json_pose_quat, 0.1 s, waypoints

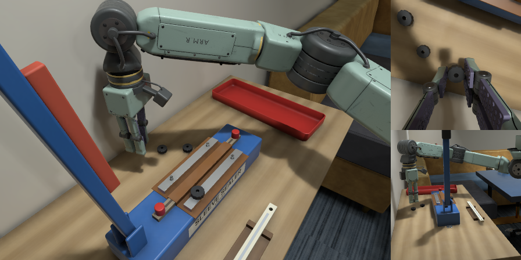R 795 231 87, -1 1 -100, -47 88 1, 24. Base. Camera 394 417 461, 58 -51 -63, -67 -74 -2
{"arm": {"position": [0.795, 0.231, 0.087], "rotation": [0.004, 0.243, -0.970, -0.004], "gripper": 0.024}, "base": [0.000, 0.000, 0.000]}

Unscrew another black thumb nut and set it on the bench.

{"arm": {"position": [0.798, 0.231, 0.059], "rotation": [0.001, 0.199, -0.980, -0.003], "gripper": 0.016}}
